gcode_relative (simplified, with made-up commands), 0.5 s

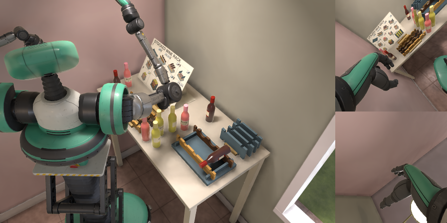R 507 -193 728, 63 -23 74, 4 96 27, 96, tips 15 -12 123, 21 106 124, 4 106 125, -13 107 122, -28 104 102. L 394 152 331, 1 1 -100, -41 91 0, 41, tips 15 -19 124, 24 -75 125, 6 -75 125, -10 -40 66, -22 -39 59. Base. Camera -685 -407 1093, 71 1 -70, 2 -100 1

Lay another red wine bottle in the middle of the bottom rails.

T1 G91 G1 X74.4 Y-30.4 Z-113.7 A14.7 B34.5 C6.8 S96.0
T2 G91 G1 X0.0 Y0.0 Z0.0 A0.0 B0.0 C0.0 S40.9
